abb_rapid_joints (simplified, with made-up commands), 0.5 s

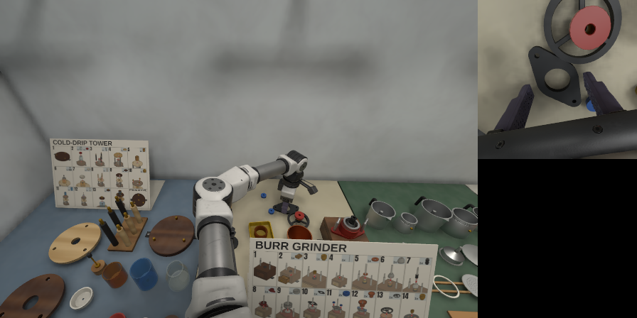R joints -20 84 99 69 93 79 61, 846 -156 811, 1 0 -100, -94 35 -1, 68. Torso joints 670. Base. Camera 257 6 1476, 80 5 -60, 6 -100 0
MoveAbsJ [-19.9,83.6,99.3,68.6,93.1,78.7,60.7], v10, fine, tool0;
g_MoveTo 68.1;
Set_torso [669.9];
Set_base [0.0,0.0,0.0];

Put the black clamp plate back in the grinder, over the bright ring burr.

MoveAbsJ [-19.6,82.4,100.1,67.7,93.8,77.4,60.9], v30, fine, tool0;
g_MoveTo 28.1;
Set_base [-0.1,-0.1,0.0];
